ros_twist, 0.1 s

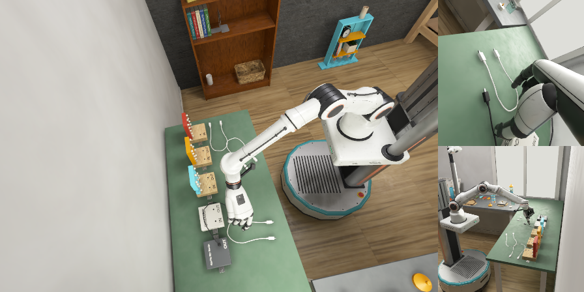R 675 430 831, 25 15 -96, -44 90 2, 70, tips 22 5 177, 21 129 178, 9 62 105, -14 57 94, -30 56 85. Base. Camera 640 627 1818, 12 -50 -86, -99 -2 -12

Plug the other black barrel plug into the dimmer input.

twist: {linear: {x: -0.017, y: -0.022, z: 0.013}, angular: {x: -0.02, y: 0.24, z: -0.26}}
gripper: {position: 0.053}
thumb: {thumb_x: 0.000, thumb_y: 0.026, thumb_z: -0.002}
index: {index_x: 0.000, index_y: -0.036, index_z: -0.002}
middle: {middle_x: 0.000, middle_y: 0.000, middle_z: 0.000}
ring: {ring_x: 0.000, ring_y: 0.000, ring_z: 0.000}
little: {little_x: 0.000, little_y: 0.000, little_z: 0.000}
cmd_vel: {linear: {x: 0.000, y: 0.000}, angular: {z: 0.00}}
